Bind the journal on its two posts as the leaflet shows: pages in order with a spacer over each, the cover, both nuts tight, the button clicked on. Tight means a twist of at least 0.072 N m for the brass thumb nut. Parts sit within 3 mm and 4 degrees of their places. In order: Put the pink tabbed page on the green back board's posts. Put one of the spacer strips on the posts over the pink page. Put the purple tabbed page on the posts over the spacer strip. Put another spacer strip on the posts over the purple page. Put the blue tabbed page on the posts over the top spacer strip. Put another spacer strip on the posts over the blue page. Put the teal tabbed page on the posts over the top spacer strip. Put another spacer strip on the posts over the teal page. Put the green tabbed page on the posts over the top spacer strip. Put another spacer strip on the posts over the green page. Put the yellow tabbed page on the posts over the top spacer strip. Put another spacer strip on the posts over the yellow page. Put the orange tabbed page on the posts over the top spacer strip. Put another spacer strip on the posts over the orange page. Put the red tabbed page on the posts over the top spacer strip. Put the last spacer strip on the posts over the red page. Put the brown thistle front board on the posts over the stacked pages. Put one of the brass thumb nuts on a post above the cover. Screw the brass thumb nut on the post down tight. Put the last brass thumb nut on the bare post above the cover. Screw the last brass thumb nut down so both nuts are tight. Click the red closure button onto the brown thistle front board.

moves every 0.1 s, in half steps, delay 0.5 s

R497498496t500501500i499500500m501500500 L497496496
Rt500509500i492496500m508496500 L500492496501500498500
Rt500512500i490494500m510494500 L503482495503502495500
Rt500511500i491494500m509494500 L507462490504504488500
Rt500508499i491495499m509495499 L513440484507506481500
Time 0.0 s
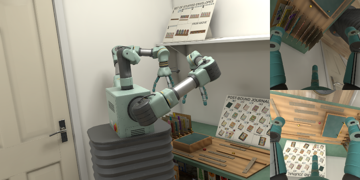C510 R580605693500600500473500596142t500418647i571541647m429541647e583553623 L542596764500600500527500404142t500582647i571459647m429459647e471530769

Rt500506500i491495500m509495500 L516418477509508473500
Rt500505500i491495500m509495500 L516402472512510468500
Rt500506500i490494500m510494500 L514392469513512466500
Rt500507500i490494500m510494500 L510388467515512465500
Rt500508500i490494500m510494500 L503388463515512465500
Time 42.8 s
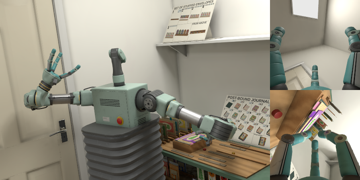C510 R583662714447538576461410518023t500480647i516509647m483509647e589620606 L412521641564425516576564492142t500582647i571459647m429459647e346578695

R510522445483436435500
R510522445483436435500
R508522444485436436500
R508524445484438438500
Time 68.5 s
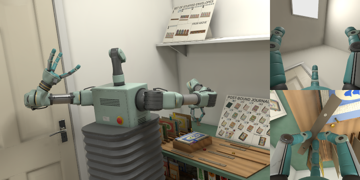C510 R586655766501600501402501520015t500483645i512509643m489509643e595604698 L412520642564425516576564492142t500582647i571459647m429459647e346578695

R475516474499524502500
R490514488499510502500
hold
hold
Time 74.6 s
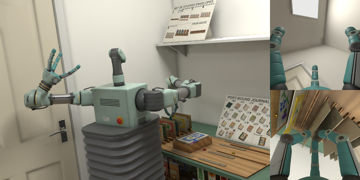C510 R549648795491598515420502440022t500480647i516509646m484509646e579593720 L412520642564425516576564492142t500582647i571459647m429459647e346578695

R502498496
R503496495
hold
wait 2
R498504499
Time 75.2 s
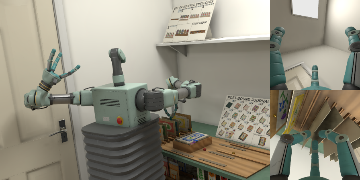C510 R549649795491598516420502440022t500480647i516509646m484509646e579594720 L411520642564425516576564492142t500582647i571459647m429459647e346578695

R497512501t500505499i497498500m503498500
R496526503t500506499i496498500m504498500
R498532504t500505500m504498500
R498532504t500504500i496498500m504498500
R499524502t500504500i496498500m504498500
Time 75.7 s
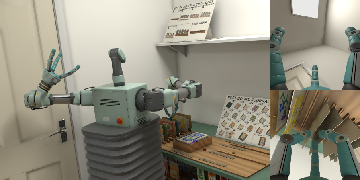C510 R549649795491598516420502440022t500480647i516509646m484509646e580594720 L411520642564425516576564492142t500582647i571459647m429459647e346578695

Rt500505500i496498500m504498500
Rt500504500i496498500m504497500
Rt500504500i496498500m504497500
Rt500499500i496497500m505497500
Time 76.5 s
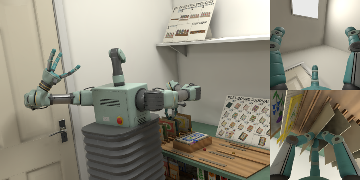C510 R549656796491598516420502440005t500490647i509506647m491506647e578598721 L411520642564425516576564492142t500582647i571459647m429459647e346578695

R499498497t500524485i474483476m527484476
Ri474484477
hold
Ri475485478
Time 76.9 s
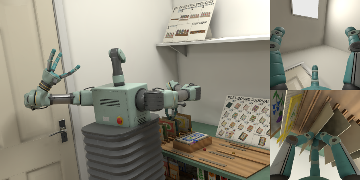C510 R549656796491598516420502440002t500489647i507504648m493504648e578598721 L411521642564425516577564492142t500582647i571459647m429459647e346578695

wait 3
R499494497
R499480497
R500462496
R505442491504498502500
R514430482508498506500e530480472
R527420464518500514500e557494441
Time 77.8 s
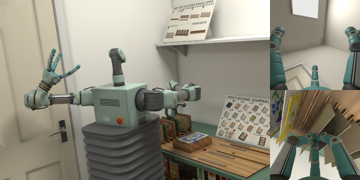C510 R549656796491598516420502440000t500492646i505504646m495504646e578598721 L411520642564425516576564492142t500582647i571459647m429459647e346578695

R540414448528500521500e578506412
R550404433536500527500e591508387
R554398424538500531500e588516372
R556390421541500534500e577522366
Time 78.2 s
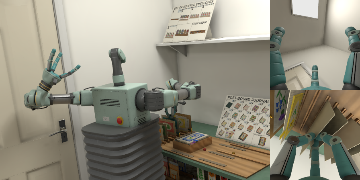C510 R548651796491598516420502440000t500493646i505504646m495504646e579595720 L411520642564425516576564492142t500582647i571459647m429459647e346578695

R556390421541502534500e562528370
R553416417534510540500
R546448414524518546500
R539490410509530556500
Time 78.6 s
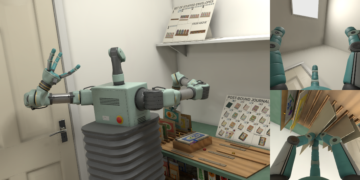C510 R554637789481594530420503440000t500493646i505504646m495504646e591595707 L411521642564425516576564492142t500582647i571459647m429459647e346578695

R532524406498538566500
R528554402487544574500
R524566400482548579500
R522572399482550580500
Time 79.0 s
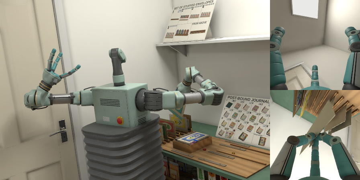C510 R563618775464578551418501442000t500493646i505504646m495504646e603600684 L412521641564425516576564492142t500582647i571459647m429459647e346578695

R519572400482550580500
R519570400481548578500
R518570404482546576500
R519568406482546574500e446502360
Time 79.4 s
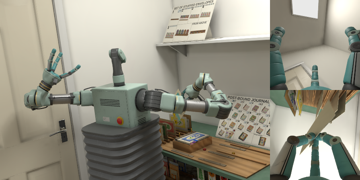C510 R569619760451560563413470461000t500493646i505504646m495504646e605614660 L412520641564425516576564492142t500582647i571459647m429459647e346578695

R516566412483544572500e451478372
R517556423484538562500e459468396
R511548438486530549500
R506546462493520532500
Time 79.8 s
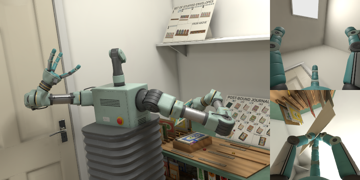C510 R573632742446542573431428491000t500493646i505504646m495504646e598626632 L412520641564425516576564492142t500582647i571459647m429459647e346578695

R501552480495510518500
R500542496
R500524500
R499506502500500500500
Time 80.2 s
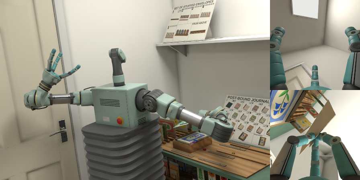C510 R577643726452528583469406514000t500493646i505504646m495503646e589624609 L412520641564425516576564492142t500582647i571459647m429459647e346578695

R497500501
hold
hold
R499502502
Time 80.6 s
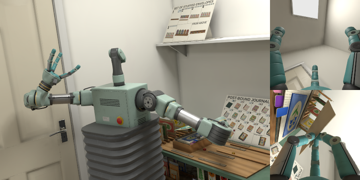C510 R578651721456524587485403519000t500493646i505504646m495503646e585626604 L412521641564425516576564492142t500582647i571459647m429459647e346578695

R498506504501500498500
R500512504
R497516505502502496500
R498516504
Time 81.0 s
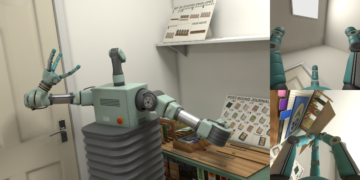C510 R578652721456524587485403519000t500493646i505504646m495503646e584627604 L412521641564425516576564492142t500582647i571459647m429459647e346578695

R496512503502502496500
R499510502
R499512502
R499518502
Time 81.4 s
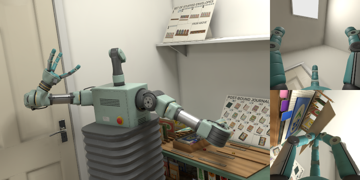C510 R578653721456524587485403519000t500493646i505504646m495503646e584628604 L412521641564425516576564492142t500582647i571459647m429459647e346578695

R498524504
R498528504
R498528504
R499520502
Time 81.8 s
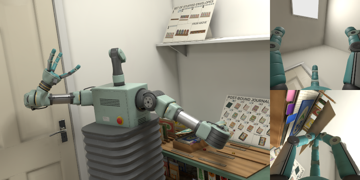C510 R578656721458524588483403518000t500493646i505504646m495503646e583630604 L412521641564425516576564492142t500582647i571459647m429459647e346578695

hold
hold
hold
hold
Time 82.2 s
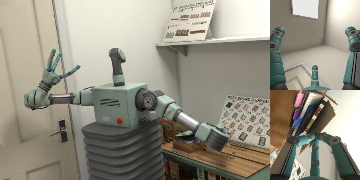C510 R578661722458524588483403518000t500493646i505504646m495503646e582632605 L412521641564425516576564492142t500582647i571459647m429459647e346578695

hold
R498498504
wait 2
R498498504
hold
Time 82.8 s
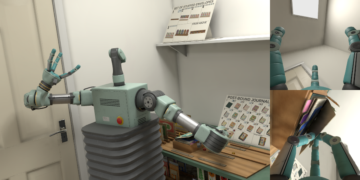C510 R578663722458524588483403518000t500493646i505504646m495503646e581634606 L412521641564425516576564492142t500582647i571459647m429459647e346578695

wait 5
Rt500517490i480488485m521488484
Rt500506497i493496496m508495496
Rt500499500i501500500m499500500
R498498504t500498500i502501500m498501500
Rt500497499i502501499m497501499
Rt500497499i503502499m497502499
Rt500494500i506503501m495503500
Ri507503502
Ri505501501
Ri502500500m498501500
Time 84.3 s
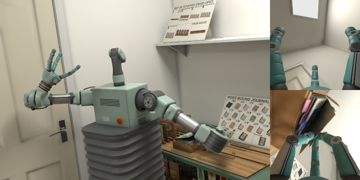C510 R578663722458524588483403518002t500490647i507505646m493505647e581634606 L412521641564425516576564492142t500582647i571459647m429459647e346578695

hold
R500498500t500501500m499500500
R501498498
R506498492
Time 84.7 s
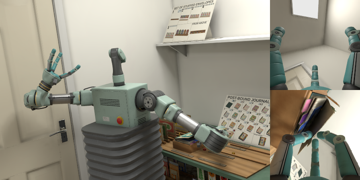C510 R578663722458524588483403518012t500484646i511507646m489507646e581634606 L412521641564425516576564492142t500582647i571459647m429459647e346578695

R513498484
R521498477
R525496472
R527492478498494495500
R526486489497486487500
R527480500493474474500
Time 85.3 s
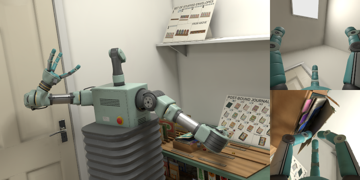C510 R578663722458524588483403518015t500484647i513507646m487508646e581634606 L412521641564425516576564492142t500582647i571459647m429459647e346578695

R527476509490462461500t500495500i504503500m496502500
R529472515488450449500t500488500i511507500m489506500
R528472516485440441500
R526472515483436437500
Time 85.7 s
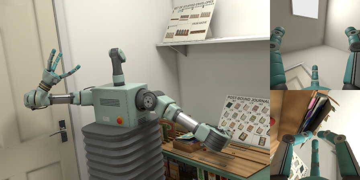C510 R582663717457524587482403518015t500484647i513507646m487508646e581632603 L412521641564425516576564492142t500582647i571459647m429459647e346578695

R526470515482436435500
R525470517483436435500
R523468516483436435500
R519472507483436435500
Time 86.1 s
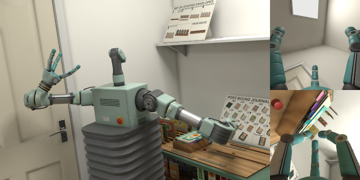C510 R586660717447538576460410516023t500479647i517510646m483510646e589625610 L412521641564425516576564492142t500582647i571459647m429459647e346578695

R514478494483438435500
R504490466483436435500
R493502438483438435500
R483514406484438438500
